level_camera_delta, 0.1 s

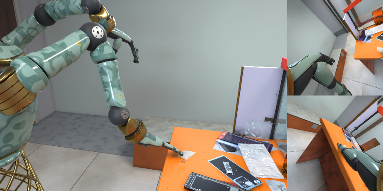R 25 420 586, 1 100 0, 96 -1 27, 26, tips 47 87 63, 22 121 81, 4 130 84. L -66 143 750, 0 100 0, -81 0 -59, 81, tips 13 10 103, 18 -89 104, 3 -89 105. Camera 1070, 0 33 94, 100 1 0

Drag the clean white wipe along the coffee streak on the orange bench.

R505502497500500501499t500500500i500501500m499498502 L501500500500500500500
